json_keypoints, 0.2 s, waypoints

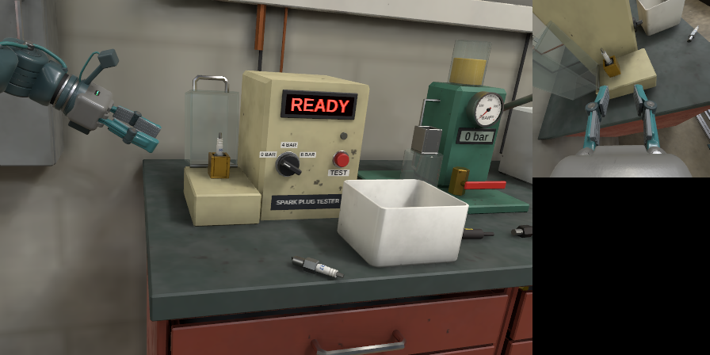R 622 -487 144, 2 -88 -47, -95 12 -27, 41. Camera -184 -465 320, 92 -28 -29, -27 -96 8
{"arm": {"points": [619.3, -381.2, 200.8, 650.4, -490.9, 152.7, 592.7, -483.4, 136.1]}}

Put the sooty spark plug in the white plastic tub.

{"arm": {"points": [610.0, -383.2, 194.3, 649.2, -494.5, 156.8, 589.6, -495.4, 146.0]}}
